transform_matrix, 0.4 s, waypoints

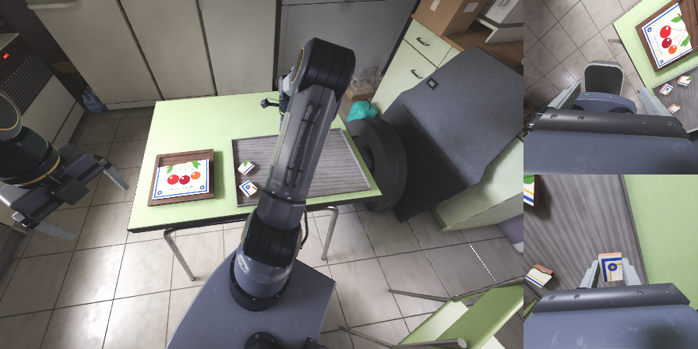R 229 -645 71, 0 0 -100, 38 -93 0, 40. L 373 -59 318, 0 0 -100, 0 -100 0, 110. Base. Head -60 55. Camera 7 -65 686, 28 -49 -82, -87 -49 0
right matrix: 0.926 0.378 0.002 0.229 0.378 -0.926 -0.003 -0.645 0.001 0.004 -1.000 0.071; gripper: 0.040
left matrix: 1.000 0.000 -0.001 0.373 0.000 -1.000 0.002 -0.059 -0.001 -0.002 -1.000 0.318; gripper: 0.110
base: 0.000 0.000 0.000
head: -1.053 0.968

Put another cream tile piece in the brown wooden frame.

right matrix: 1.000 -0.008 0.001 0.345 -0.008 -1.000 -0.001 -0.549 0.001 0.001 -1.000 0.071; gripper: 0.030
left matrix: 1.000 0.000 0.000 0.373 0.000 -1.000 0.001 -0.059 0.000 -0.001 -1.000 0.318
head: -1.052 0.968
